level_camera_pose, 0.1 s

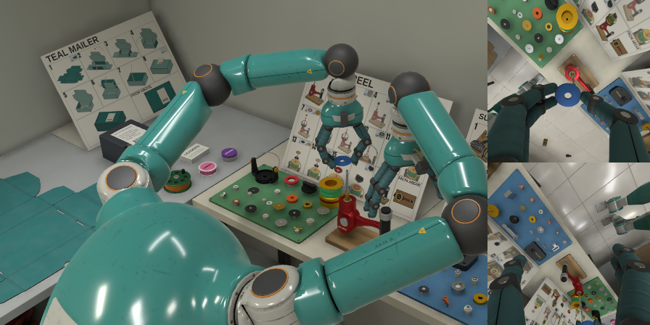R 246 899 1307, 0 100 1, -97 0 -24, 126, tips 0 -75 146, 12 74 147, -12 74 147. L 147 935 1536, 0 100 0, 100 0 3, 33, tips 0 25 145, 12 -25 146, -12 -24 147. Base. Camera 1153, -4 52 85, 100 8 0
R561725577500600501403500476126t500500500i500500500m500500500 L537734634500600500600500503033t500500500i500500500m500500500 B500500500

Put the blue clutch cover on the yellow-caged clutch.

R562725577 L538735632500600500600500503018t500492498i500506498m500505498
